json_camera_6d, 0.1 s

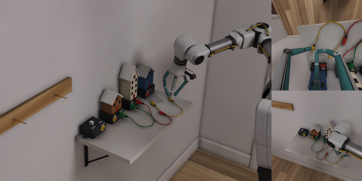R 158 19 2109, -17 72 68, -92 12 -36, 15, tips 0 -29 200, 6 3 200, -6 4 199. Base. Camera 1095, 3 -87 -49
{"arm": {"position": [0.158, 0.019, 2.109], "rotation": [0.340, 0.688, -0.641, -0.925, 0.121, -0.360], "gripper": 0.015, "thumb": [0.000, -0.029, 0.200], "index": [0.006, 0.003, 0.200], "middle": [-0.006, 0.004, 0.199]}, "base": [0.000, 0.000, 0.000]}

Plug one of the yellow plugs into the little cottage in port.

{"arm": {"position": [0.162, 0.025, 2.115], "rotation": [0.324, 0.690, -0.648, -0.931, 0.112, -0.346], "gripper": 0.015, "thumb": [0.000, -0.029, 0.200], "index": [0.005, 0.004, 0.199], "middle": [-0.006, 0.003, 0.200]}, "base": [0.000, 0.000, 0.000]}
